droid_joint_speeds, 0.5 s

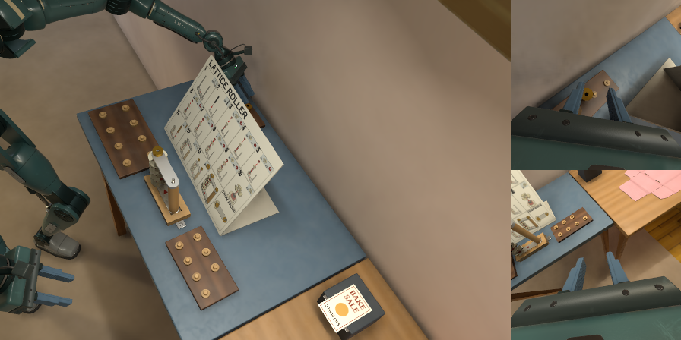R joints 115 68 -119 112 -97 37 19, 540 -256 217, 61 35 -71, 50 -87 0, 39. L joints 79 64 -102 52 -47 30 -33, 614 560 76, 70 -11 -71, 0 -99 15, 41. Torso joints 387. Base. Camera 904 -462 1131, -12 58 -81, 92 37 13

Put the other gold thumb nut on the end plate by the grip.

[0.00, 0.00, 0.00, 0.00, 0.00, 0.00, 0.00, 0.65, -0.25, -0.13, 0.20, -0.28, 0.23, 0.04, -0.33, 0.66, 0.000, 0.000, 0.000, 0.000]
